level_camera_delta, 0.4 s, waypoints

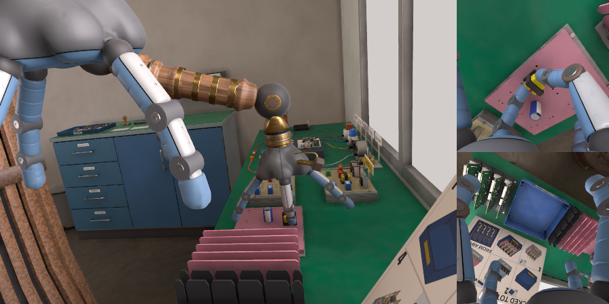R -135 90 300, 0 100 0, 48 0 87, 195, tips 0 -110 179, 109 0 179, 0 109 179, -109 0 179. L 106 373 753, 7 100 -2, -16 -1 -99, 19, tips 0 19 178, 137 0 165, 0 -20 178, -137 0 165. Base. Camera 428, -3 25 97, 99 13 0

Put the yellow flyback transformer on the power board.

R500500500500500500500 L497463578500452500485t500478486i487500508m500532478r513500509 B500500500
